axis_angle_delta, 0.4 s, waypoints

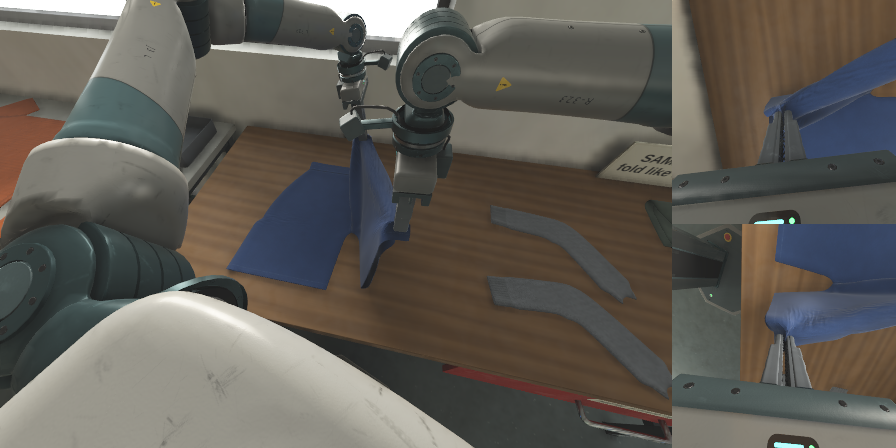R 407 83 1071, 2 -9 -100, 94 34 -1, 5. L 719 321 982, 8 -21 -97, -94 -34 -1, 3. Base. Head 32 54. Camera 119 42 1434, 50 31 -81, 53 -85 0

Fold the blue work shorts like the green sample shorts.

right position: 0.4 -4.5 0.0; rotation: 0.01 -0.14 0.99 3.2; gripper: 0.0
left position: 1.0 -5.3 0.0; rotation: 0.11 0.12 0.99 3.3; gripper: 0.5
base: -0.3 2.9 1.1
